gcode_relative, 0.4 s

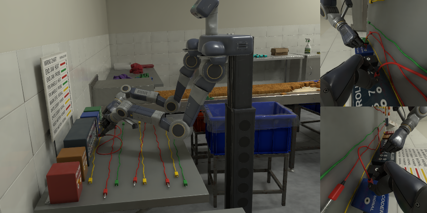R 614 -245 61, 70 1 -71, 0 100 1, 2, tips 17 34 124, 16 58 125, 6 45 63, -10 42 56, -22 42 50. L 611 -51 61, 71 -1 -70, 2 100 1, 2, tips 17 -34 124, 17 -57 126, 7 -45 63, -10 -43 56, -22 -41 51. Base. Camera 406 1492 589, -7 -97 -25, -100 8 -5

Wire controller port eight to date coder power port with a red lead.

T1 G91 G1 X1.2 Y0.4 Z-0.9 A0.0 B0.0 C0.0 S0.0
T1 M100 (index) -0.4 0.4 1.6
T2 G91 G1 X1.0 Y0.0 Z-0.7 A0.0 B0.0 C0.0 S0.0
